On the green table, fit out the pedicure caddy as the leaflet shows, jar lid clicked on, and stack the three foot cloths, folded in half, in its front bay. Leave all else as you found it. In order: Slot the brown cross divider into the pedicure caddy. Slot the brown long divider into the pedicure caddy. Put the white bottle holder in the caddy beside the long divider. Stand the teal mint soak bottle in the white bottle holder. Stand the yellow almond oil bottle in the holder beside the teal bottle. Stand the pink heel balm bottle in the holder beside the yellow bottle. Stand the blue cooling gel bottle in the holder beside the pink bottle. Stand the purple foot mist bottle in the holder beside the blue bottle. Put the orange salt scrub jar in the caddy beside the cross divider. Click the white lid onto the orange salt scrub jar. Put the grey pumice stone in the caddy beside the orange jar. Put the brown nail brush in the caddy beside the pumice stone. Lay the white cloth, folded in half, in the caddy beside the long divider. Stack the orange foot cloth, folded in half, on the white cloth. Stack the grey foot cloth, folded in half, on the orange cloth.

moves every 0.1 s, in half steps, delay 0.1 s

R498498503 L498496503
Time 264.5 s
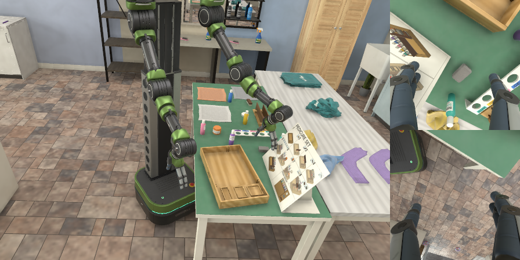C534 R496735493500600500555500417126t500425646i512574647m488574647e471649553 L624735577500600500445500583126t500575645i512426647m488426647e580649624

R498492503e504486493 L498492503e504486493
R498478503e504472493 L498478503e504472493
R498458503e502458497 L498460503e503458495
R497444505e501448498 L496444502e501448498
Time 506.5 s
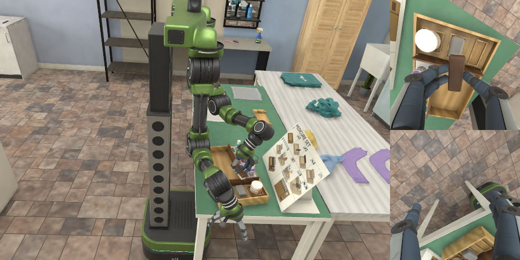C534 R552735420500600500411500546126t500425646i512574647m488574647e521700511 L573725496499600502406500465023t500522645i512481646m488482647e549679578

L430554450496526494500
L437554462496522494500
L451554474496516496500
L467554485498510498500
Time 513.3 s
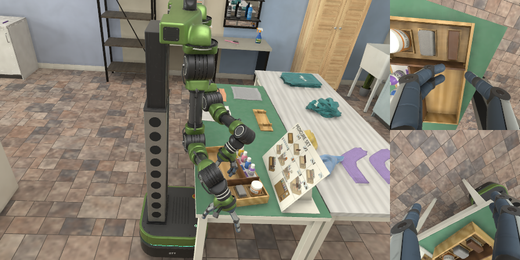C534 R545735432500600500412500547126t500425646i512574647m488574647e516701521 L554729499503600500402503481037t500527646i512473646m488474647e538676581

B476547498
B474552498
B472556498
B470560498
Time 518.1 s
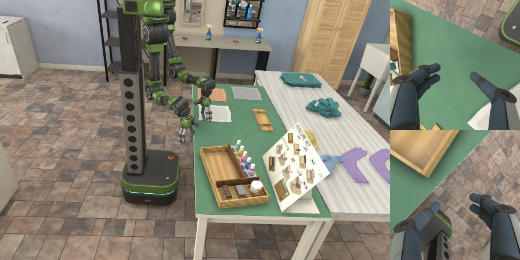C534 R509740575504595468442476422055t500463646i512535647m488535647e452701651 L540743643512588455472547584056t500537646i512465646m488464647e485691721

R521502535488450503500 L531498568505550488500
R519502535488450503500 L527500570505548488500
R518502533486450503500 L527500572507548487500
R520502533486450503500 L523502575507550489500
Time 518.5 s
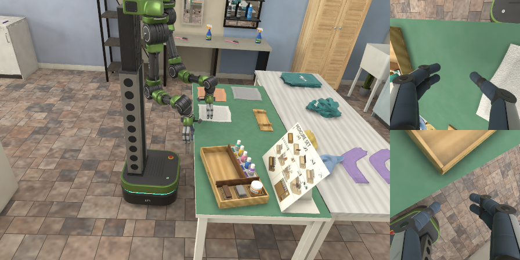C534 R513741580512592463466469411055t500463646i512535647m488535647e450700653 L545742654505589454499546589056t500537646i512465646m488464647e485693727

R520502533486450503500 L523500575507550489500
R520502533486450503500 L521502575507550489500
R518500531486450503500 L519502575507548489500
R518500531486452503500 L517502575509548489500
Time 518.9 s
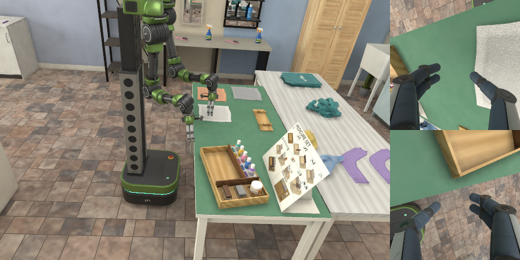C534 R517741585520590460492461408055t500463646i512535647m488535647e448700654 L549743666498590457526542587056t500537646i512465646m488464647e483695732

R518498531486452503500 L515502575509548489500
R518500531486450505500 L515502575511550489500
R518500531486450505500 L516502577511550489500
R518500531486450505500 L515502575511548489500
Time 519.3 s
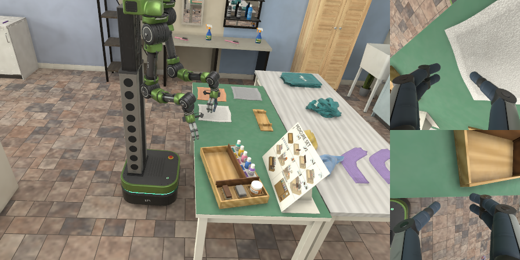C534 R520741589529587460517454413055t500463646i512535647m488535647e446700655 L552743677492593464551535578056t500537646i512465646m488464647e481697737

R518500531486450503500 L513502575511548489500
R518498529486450503500 L513500571511548487500
R518498529486450503500 L513500571511548487500
R518498531486452505500 L513498569513548487500
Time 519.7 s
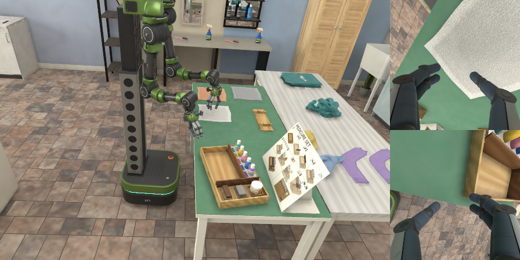C534 R523741594538585463541449425055t500463646i512535647m488535647e444700655 L554744689489595472572527563056t500537646i512465646m488464647e478698742

R516500531486452505500 L511500569513548487500
R516500531488450505500 L511500569513548487500
R516500531488450505500 L511500569513546487500
R516500531488450505500 L511502567513546487500
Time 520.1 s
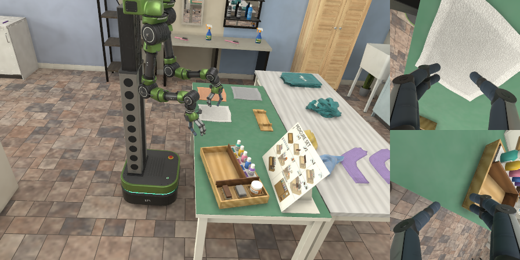C534 R527741599545583469561445443055t500463646i512535647m488535647e442699654 L557744701489598482588518543056t500537646i512465646m488464647e474699746

R516500531486450507500 L509504566515546485500
R516500531488450507500 L509508566515546485500
R516500531488450507500 L506510562515544487500
R516500533488450507500 L504514558513540489500
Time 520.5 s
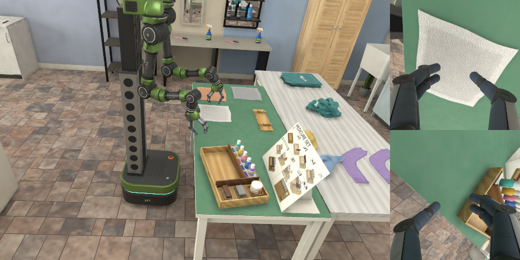C534 R530742604550583476576445466055t500463646i512535647m488535647e441699653 L558745711493599492598509520056t500537646i512465646m488464647e469700750

R516500533488450507500 L502518552511536489500
R514500533488450507500 L501530540507528491500
R514500533488450507500 L500542528506518494500
R514500533490450507500 L499546514
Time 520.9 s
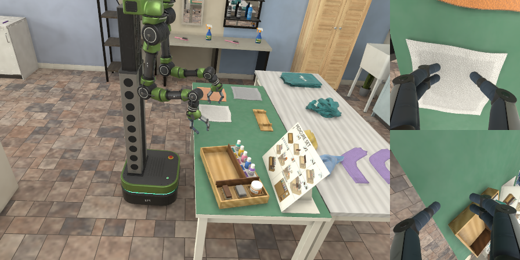C534 R533742609552584485584446492055t500463646i512535647m488535647e441699652 L559749719497600499600503502056t500537646i512465646m488464647e465701753

R514500531490454507500 L498540506
R510500521492466507500 L496528502
L498514502
hold
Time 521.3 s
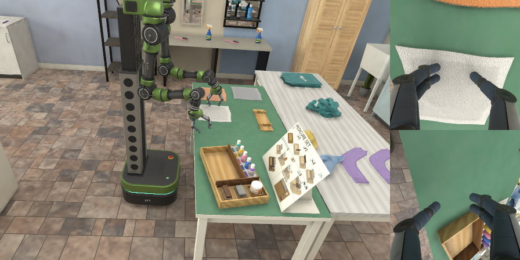C534 R535742614551585493585450514055t500463646i512535647m488535647e441700650 L559755720498600500600502499056t500537646i512465646m488464647e463701753

R498498502500498500500 L498500500500500500500
hold
L498498500
hold
hold
R498498502
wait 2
R503500512496484502500
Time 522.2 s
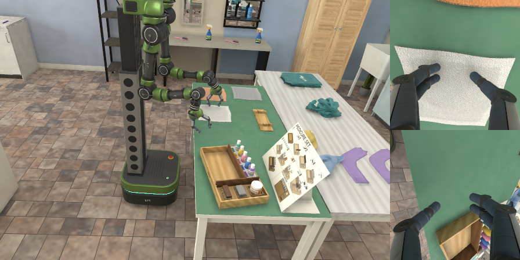C534 R535742614551586494585450516055t500463646i512535647m488535647e442700650 L559755720498600500600502499056t500537646i512465646m488464647e463701753

R510500521494470504500
R514500529490456507500
R514500531491452509500
R514500533491450509500
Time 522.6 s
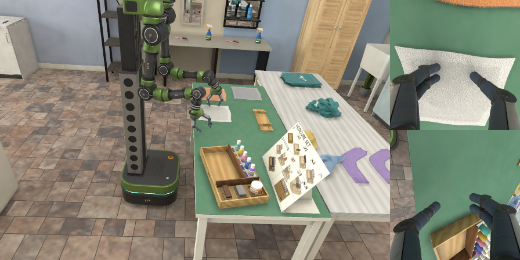C534 R536742616550586497584452525055t500463646i512535647m488535647e442700649 L559755720498600500600502499056t500537646i512465646m488464647e463701753

R514500533491450509500
R515500535491450509500
R513500535491450509500
R513500535491450509500
